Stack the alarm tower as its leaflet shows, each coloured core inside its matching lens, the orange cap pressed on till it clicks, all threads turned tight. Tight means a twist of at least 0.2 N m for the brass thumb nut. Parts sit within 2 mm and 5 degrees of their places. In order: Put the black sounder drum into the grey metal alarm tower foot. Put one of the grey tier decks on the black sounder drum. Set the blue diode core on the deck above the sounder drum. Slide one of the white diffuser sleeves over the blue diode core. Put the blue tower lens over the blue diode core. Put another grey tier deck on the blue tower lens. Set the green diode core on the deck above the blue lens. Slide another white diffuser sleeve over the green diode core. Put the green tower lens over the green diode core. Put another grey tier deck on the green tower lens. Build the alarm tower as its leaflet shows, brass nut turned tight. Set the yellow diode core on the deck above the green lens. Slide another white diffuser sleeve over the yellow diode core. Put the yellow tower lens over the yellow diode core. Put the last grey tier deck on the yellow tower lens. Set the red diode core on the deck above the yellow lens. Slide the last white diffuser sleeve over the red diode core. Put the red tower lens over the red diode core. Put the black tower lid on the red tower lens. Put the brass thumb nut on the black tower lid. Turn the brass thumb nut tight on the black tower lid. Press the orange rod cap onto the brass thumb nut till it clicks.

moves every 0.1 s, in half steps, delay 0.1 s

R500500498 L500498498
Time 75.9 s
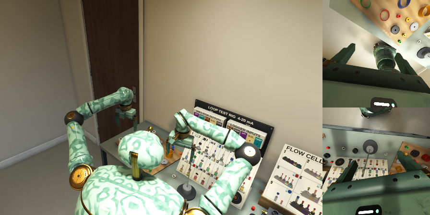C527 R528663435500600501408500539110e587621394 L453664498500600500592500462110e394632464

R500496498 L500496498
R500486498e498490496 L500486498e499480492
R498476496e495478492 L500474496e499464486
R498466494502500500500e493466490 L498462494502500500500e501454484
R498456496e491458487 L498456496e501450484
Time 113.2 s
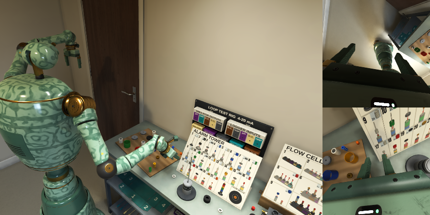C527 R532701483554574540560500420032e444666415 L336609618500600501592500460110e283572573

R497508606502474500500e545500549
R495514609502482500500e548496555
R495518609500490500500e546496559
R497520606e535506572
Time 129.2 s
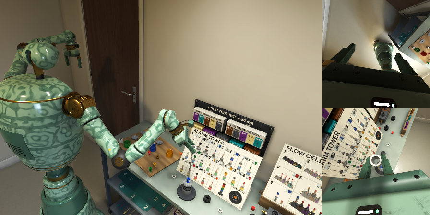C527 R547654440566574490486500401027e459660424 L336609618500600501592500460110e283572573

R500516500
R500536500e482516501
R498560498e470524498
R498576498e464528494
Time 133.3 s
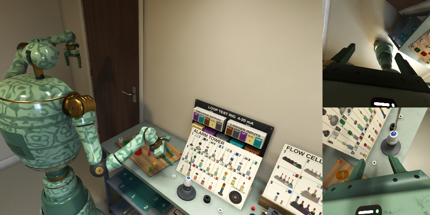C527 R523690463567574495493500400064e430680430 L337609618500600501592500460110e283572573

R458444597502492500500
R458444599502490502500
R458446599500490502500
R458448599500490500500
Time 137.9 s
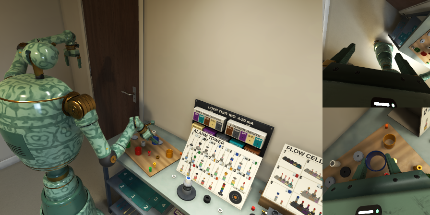C527 R502703521564575517526500403049e435682449 L336609619500600501592500460110e283572573

R554456406500510498500
R554456406500510500500e513484453
R554454406500510500500e511484457
R554454404498510500500e513482459
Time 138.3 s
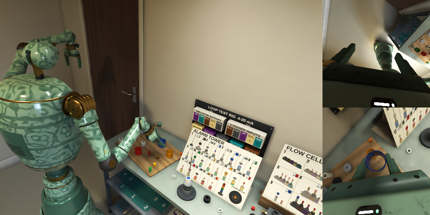C527 R513694501566574513519501402049e439679438 L336609618500600501592500460110e283572573

R552456406498510500500e516480461
R552454406500510500500e518478463
R552450408500512500500e520478467
R550444411500512498500e522478475
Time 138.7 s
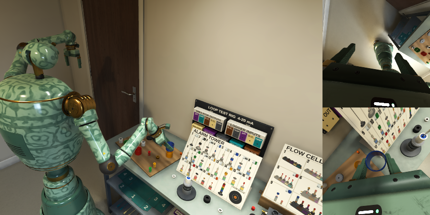C527 R524684481566575509512501401049e442675430 L337609618500600501592500460110e283572573

R549436415498514498500e527478486
R545428421498516500500
R540418429500518500500
R536410436500520500500
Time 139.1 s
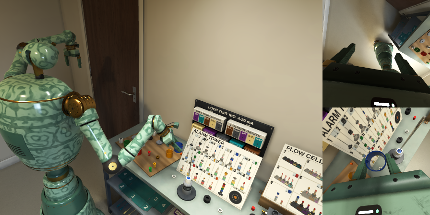C527 R534670464567574502502500400049e448670426 L336609618500600501592500460110e283571573

R534408440498520500500
R536412438498520500500e555462515
R541440427500516498500
R543472423
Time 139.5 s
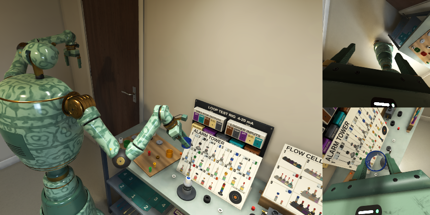C527 R542652451566574492488500401049e459662428 L336609618500600501592500460110e283572573

R532504442
R518522469498502500500
R505520490
R500508498
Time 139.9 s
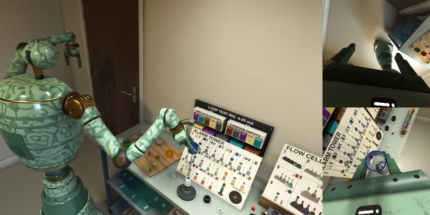C527 R548653441566575490486500401049e460659425 L337609618500600501592500460110e283572573

hold
hold
R500514498
R500532500
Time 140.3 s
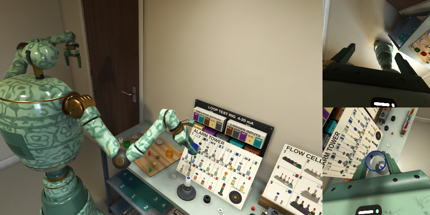C527 R548654441566574490486500401049e460660425 L336609618500600501592500460110e283572573

R500556498
R498574498
R498584498e460530495
R498584498e462528496
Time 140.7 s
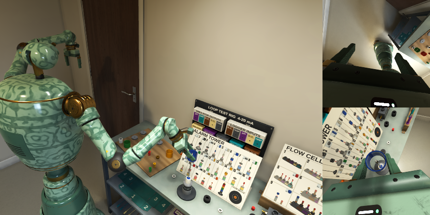C527 R548667440566574490485500401049e455663423 L337609618500600501592500460110e283572573

R498584500e466522496
R498584500e468518494
R498584498e470516496
R498584498e474516498
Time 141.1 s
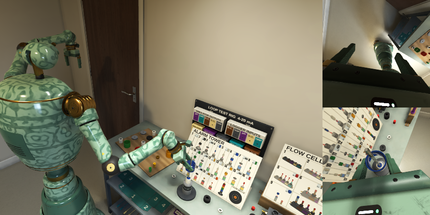C527 R548685441566574490486500401049e448668422 L337609618500600501592500460110e283572573

R500582500e478514499
R498580500e482512503
R498564500e486508503
R498544500e490506503
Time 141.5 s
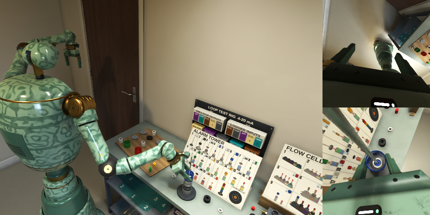C527 R548702440566574490485500401049e443671423 L337609618500600501592500460110e283572573

R500520498e494502500
R500506500
hold
hold
hold
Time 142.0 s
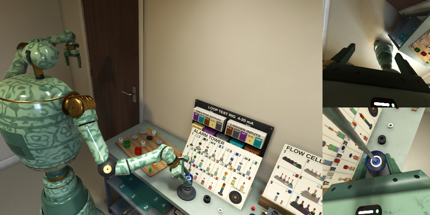C527 R548706441566574490486500401049e442671423 L337609618500600501592500460110e283572573

hold
hold
R500498498
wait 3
R500502500
R498506502
hold
R500502500500500498515
